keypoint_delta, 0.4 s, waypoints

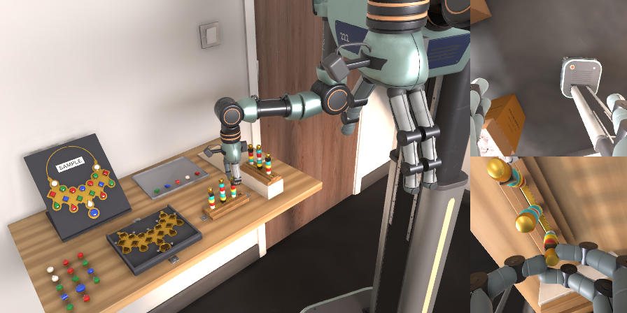R -52 661 1007, 0 100 0, -22 0 97, 0, tips 0 -10 129, 12 14 131, -12 -3 127. L 163 244 426, 0 100 0, -29 0 96, 126, tips 0 75 145, 12 -74 147, -12 -74 147. Base. Camera 739, -4 49 87, 100 8 0

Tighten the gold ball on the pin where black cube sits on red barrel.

R500501500497499499503499500t500513490i500481489m500493495 L500500500499500500499500500 B500500500
